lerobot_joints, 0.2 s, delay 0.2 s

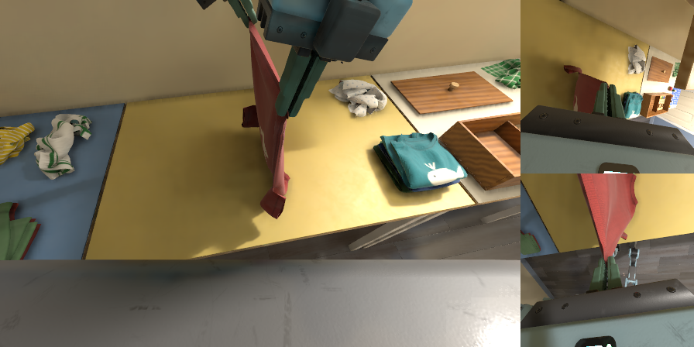R joints 134 26 -72 109 -65 94 79, 392 -35 357, -4 24 -97, 17 -95 -24, 4. L joints 137 20 -91 73 -80 67 66, 651 22 356, 39 -40 -83, 8 -88 47, 3. Torso joints 389. Base. Head 0 58. Camera 190 0 517, 53 0 -85, 0 -100 0
{"right_j1.pos": 133.8, "right_j2.pos": 26.1, "right_j3.pos": -72.0, "right_j4.pos": 108.9, "right_j5.pos": -65.3, "right_j6.pos": 94.1, "right_j7.pos": 79.0, "right_grip.pos": 4, "left_j1.pos": 137.3, "left_j2.pos": 19.6, "left_j3.pos": -90.9, "left_j4.pos": 73.3, "left_j5.pos": -79.7, "left_j6.pos": 66.7, "left_j7.pos": 66.1, "left_grip.pos": 3, "t1.pos": 388.9, "forward.pos": 0.0, "left.pos": 0.0, "turn_left.pos": 0.0, "pan.pos": 0.0, "tilt.pos": 58.0}

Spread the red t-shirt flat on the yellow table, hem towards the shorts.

{"right_j1.pos": 131.6, "right_j2.pos": 18.9, "right_j3.pos": -74.0, "right_j4.pos": 106.8, "right_j5.pos": -69.9, "right_j6.pos": 88.4, "right_j7.pos": 82.3, "right_grip.pos": 5, "left_j1.pos": 137.3, "left_j2.pos": 24.5, "left_j3.pos": -93.0, "left_j4.pos": 75.7, "left_j5.pos": -80.3, "left_j6.pos": 71.7, "left_j7.pos": 63.1, "left_grip.pos": 5, "t1.pos": 388.9, "forward.pos": -0.1, "left.pos": -0.1, "turn_left.pos": 0.0, "pan.pos": 0.0, "tilt.pos": 58.0}
